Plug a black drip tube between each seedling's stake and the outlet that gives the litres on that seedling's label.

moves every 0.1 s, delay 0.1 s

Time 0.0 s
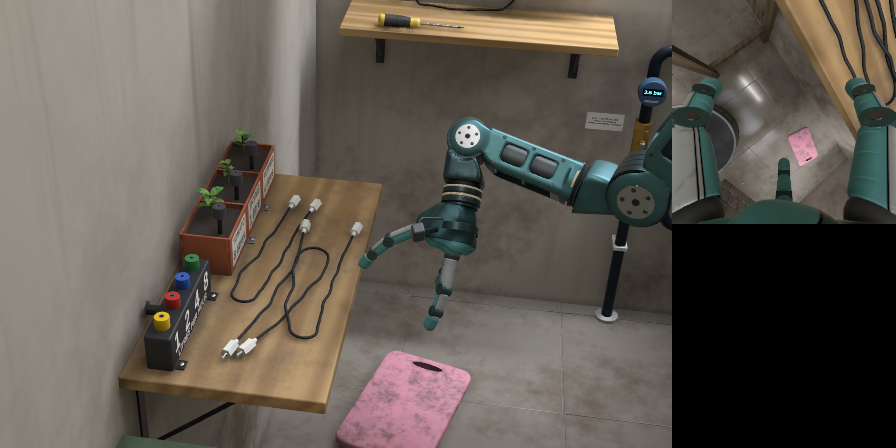C532 R532734577457590495474493596148t500416653i573542653m427542653e610682567

hold
R504502495500500505500t500506500i495497500m505497500
R511504487501500512500t500512500i490494500m510494500
R516505482502500516500t500511500i490494500m510494500
R517504482502500517500t500509500i491495500m509495500
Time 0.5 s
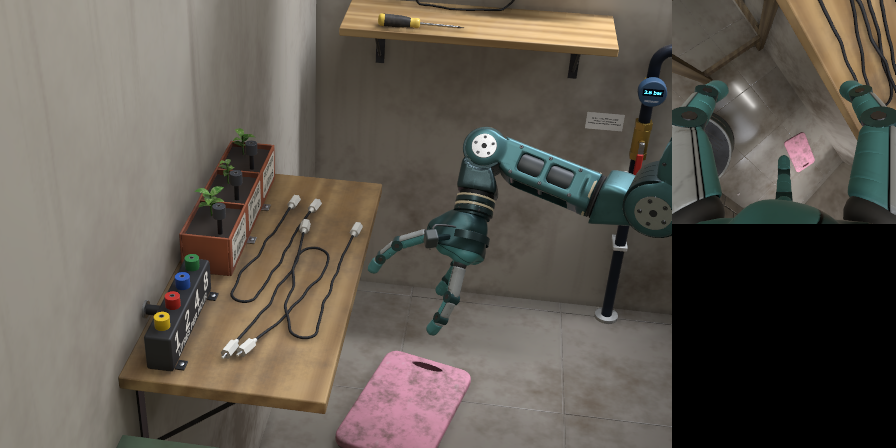C532 R535735572445583496475488596130t500426653i564537653m436537653e621686561

R513503486507493513500t500506500i491495500m509495500
R505501494516481506500t500505500i491495500m509495500
R499501500525471502500t500505500i491495500m509495500
R498501501530465501500t500507500i491495500m509495500
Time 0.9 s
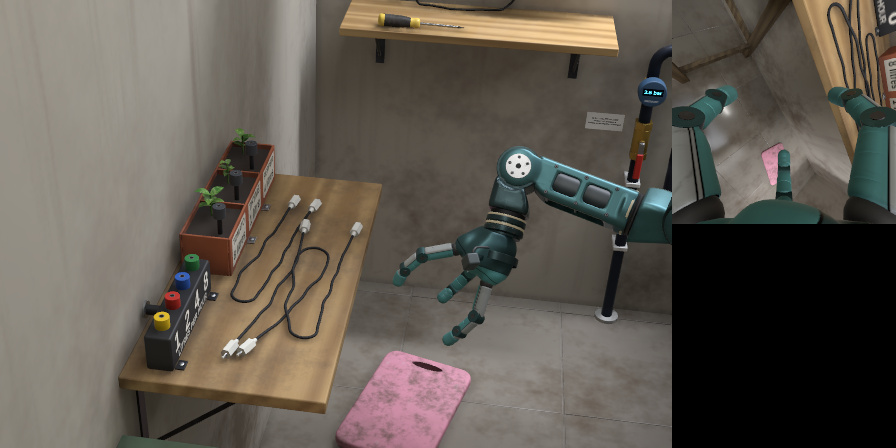C532 R538736569435576497455464582110t500434653i554531653m447531653e628688557

R499500500532462501500t500508500i490495500m509495500
R501499499533460501500t500508500i490494500m510494500
R501499499534460500500t500508500i490494500m510494500
R500500500534461501500t500508500i490494500m510494500
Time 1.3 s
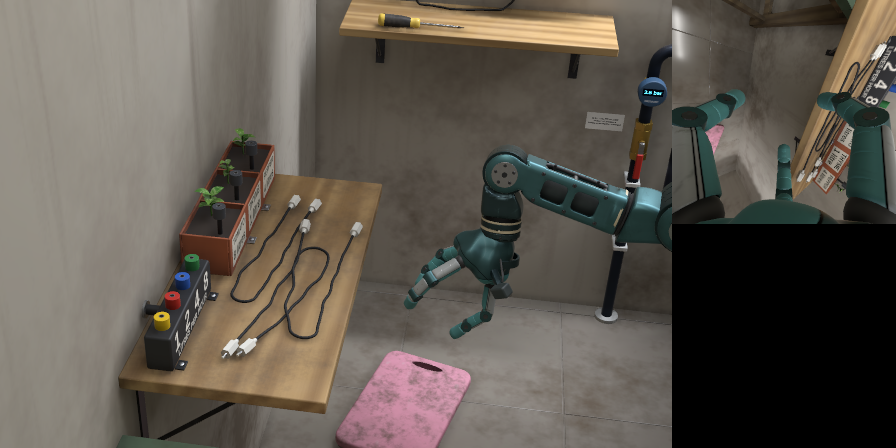C532 R538736569435576497425437518086t500443653i542524653m458524653e625688556

R499500501534461501500t500508500i490494500m510494500
R500500500534461501500t500508500i489494500m511494500
R500500500534461501500t500511500i489494500m511494500
R501500500533461501500t500512500i489493500m511493500
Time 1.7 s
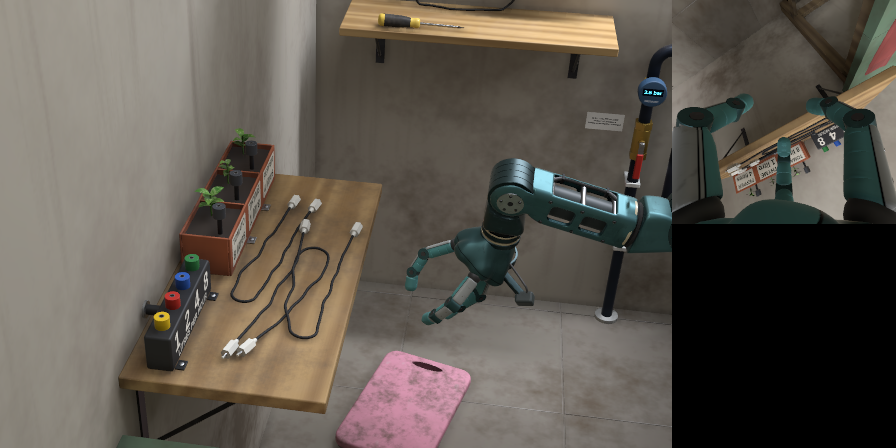C532 R538736569435576497438445443060t500454653i530517653m470517653e630688553

R501500500533461501500t500513500i495497500m505497500
R501500500534461502500t500513499i494497499m506497499
R500500501534461502500t500513499
R500500501533461501500t500505498i491495497m509495497
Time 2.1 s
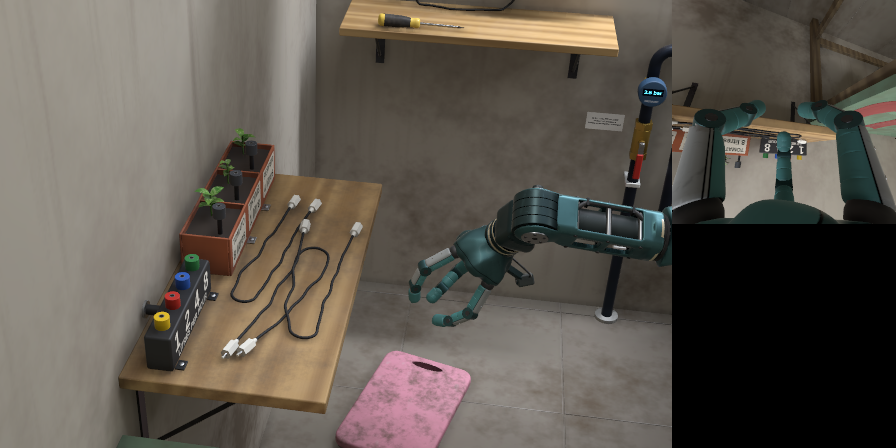C532 R538736569436576497488486402038t500470652i523513652m477513652e639689552

R500500500531464501500t500516493i476486488m524486488
R500500499527469502500t500503501i500500501m500500501
R503496496518477498500t500509498i492495496m508495496
R507489491508486491500t500495504i513507506m487507506
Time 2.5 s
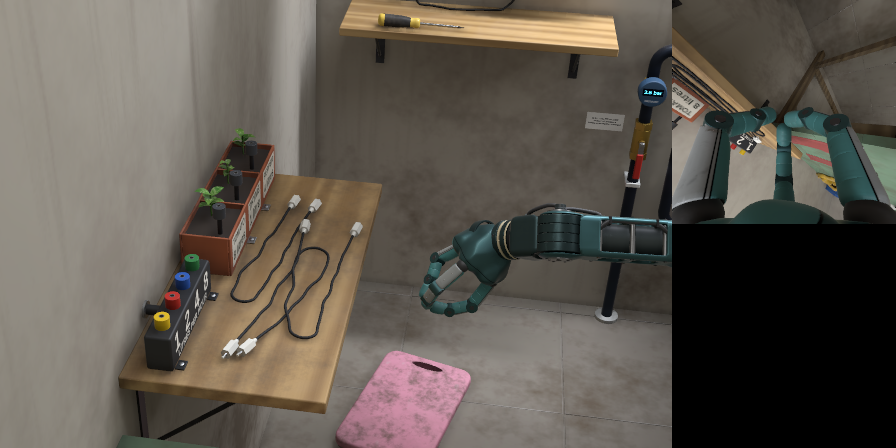C532 R539735568438578497534524409016t500479651i512507649m487507649e646689552

R508483487503491487500
R509483486502493485500
R510484485502493484500
R510484485502493484500
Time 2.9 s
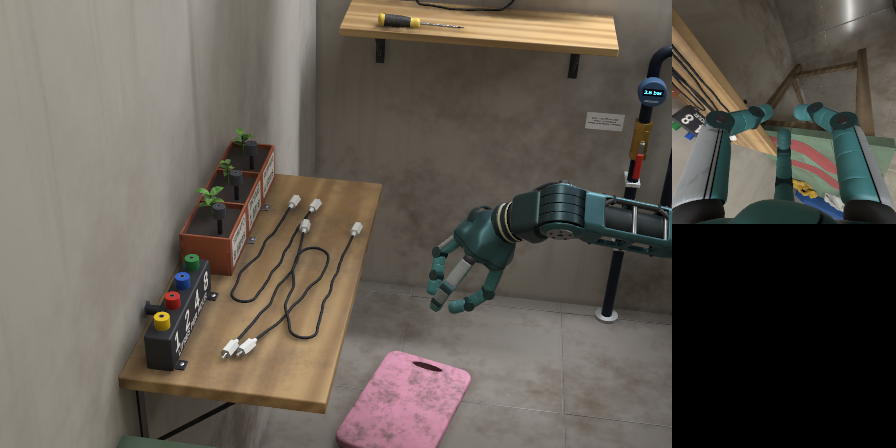C532 R543728563456590495549519415031t500476653i520512653m479512653e643689552

R509483485502492484500
R510484486502492484500
R510484486502493485500
R509484486502493485500
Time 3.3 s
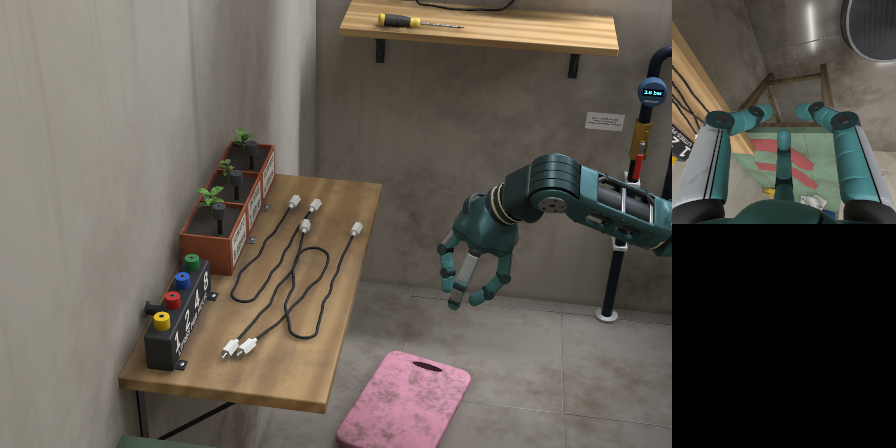C532 R549721556478597495562509422032t500476653i521512653m479512653e634689551

R509484486502493484500
R509484485502493484500
R507488489501495489500
R503495495500497495500
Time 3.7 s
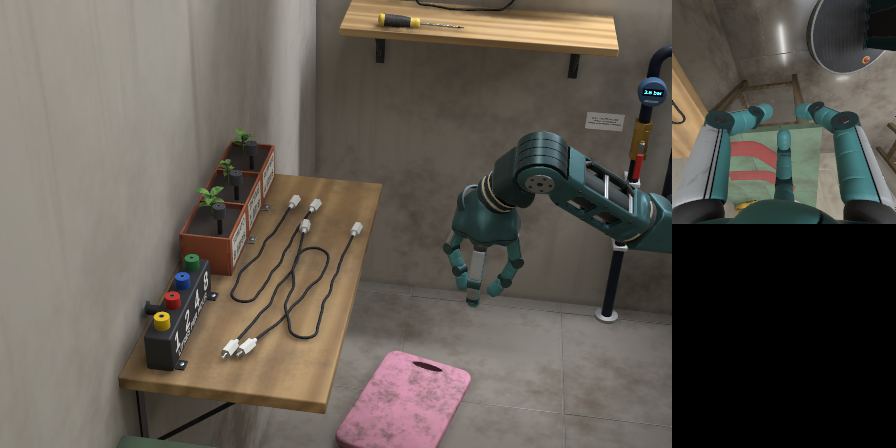C532 R553715551499600497570498428032t500476653i521512653m479512653e624687549

hold
hold
R500500501500501500500
B503500497
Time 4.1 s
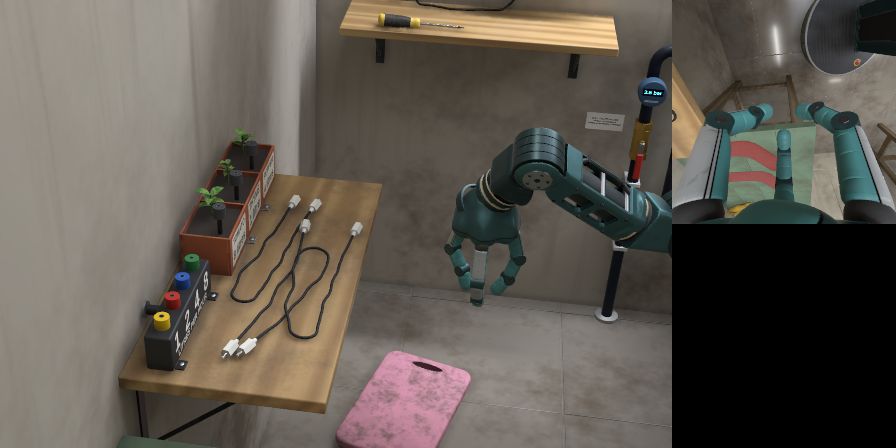C532 R553715550501600496570497429032t500476653i521512653m479512653e623687549

R500500500 B512500487
B525499474
B537499462
B547498453
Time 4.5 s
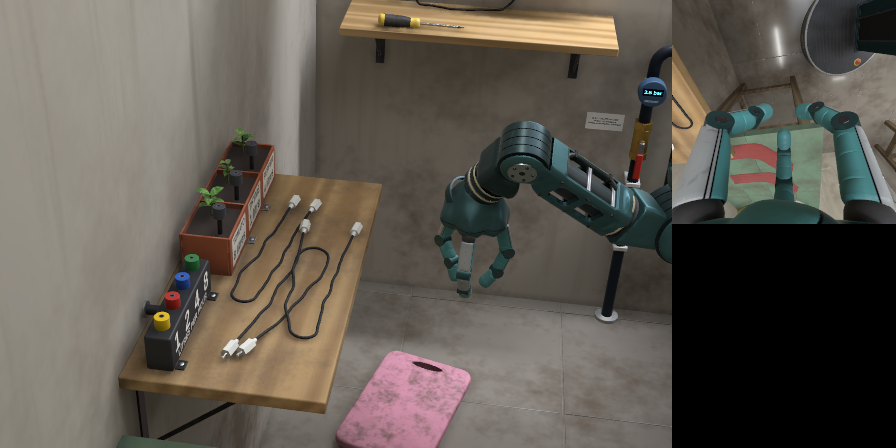C532 R545714558500600497565498424032t500476653i521512653m479512653e613687552

R495502502 B554497445
B559497439
B563496437
R501500502 B564496435
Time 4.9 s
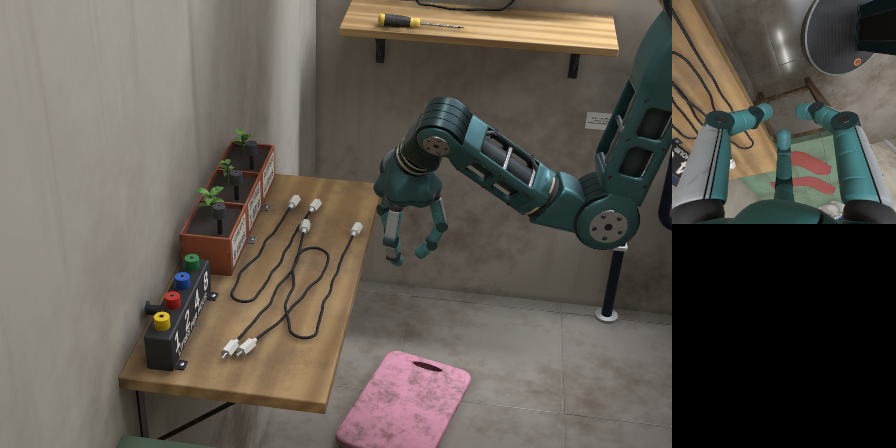C532 R522715582500600497550497413032t500476653i521512653m479512653e589687563

B562496437
B557497443
B551497449
B543498456
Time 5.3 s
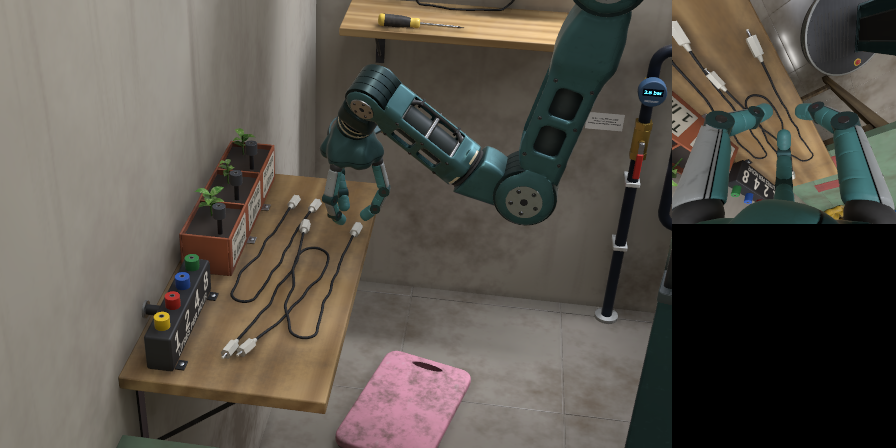C532 R503715610499600496533497406032t500476653i521512653m479512653e567687579

R503498498 B533499467
B521499480
B509499491
R502499497
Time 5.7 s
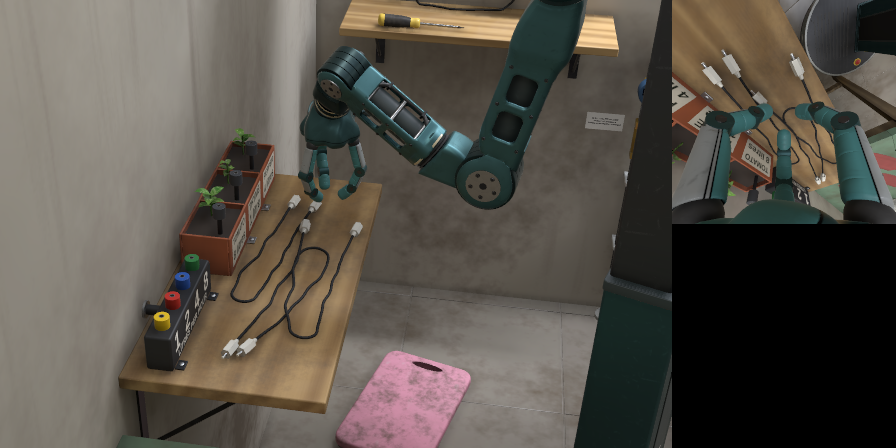C532 R498715621499600496527497404032t500476653i521512653m479512653e559687586

hold
hold
hold
hold
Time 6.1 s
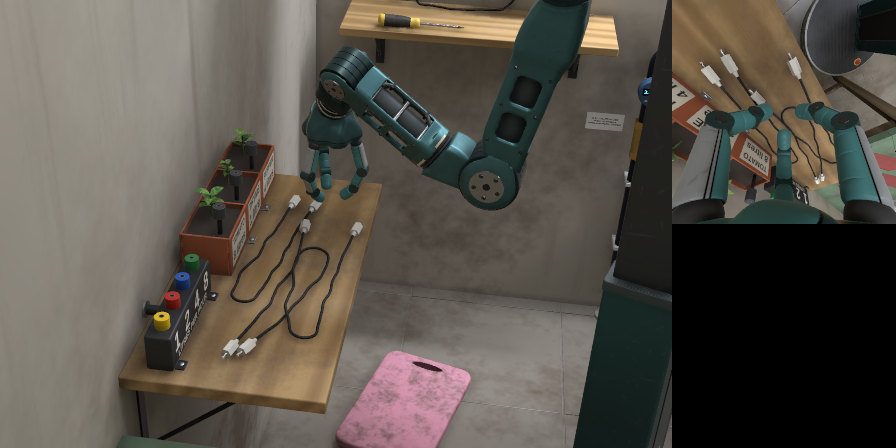C532 R499715620499600497527497404032t500476653i521512653m479512653e559687585

hold
hold
hold
B500500500
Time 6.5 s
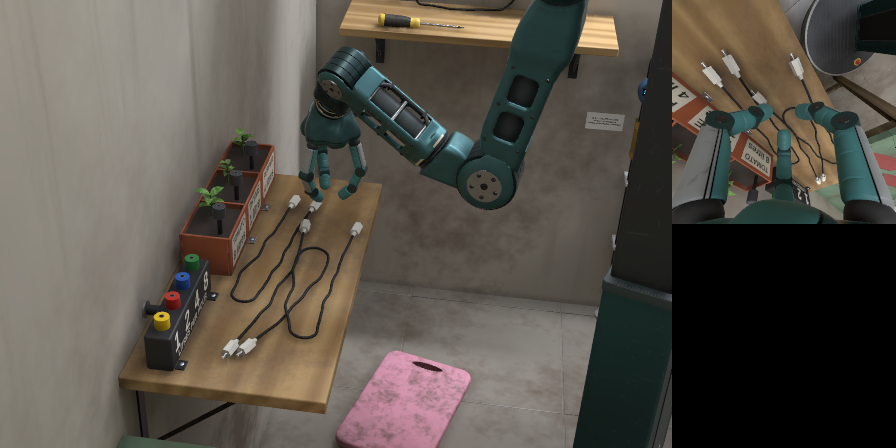C532 R499715620499600497527497404032t500476653i521512653m479512653e559687585

hold
hold
hold
hold
